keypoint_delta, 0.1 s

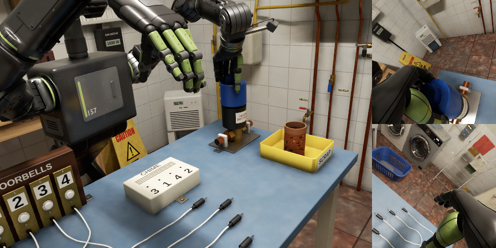R -38 108 466, 0 100 0, 80 0 -60, 96, tips 15 -12 123, 21 106 124, 4 106 125, -13 107 122, -28 104 102. L 124 239 874, 0 100 0, 9 0 -100, 75, tips 15 -1 124, 21 -91 126, 4 -91 125, -13 -85 122, -27 -85 110. Base. Camera 430, -3 38 93, 100 9 0

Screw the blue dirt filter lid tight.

R500501499 L500500499496500517504500483t501467498i499516500m500508499r500498500l500496499 B500500500
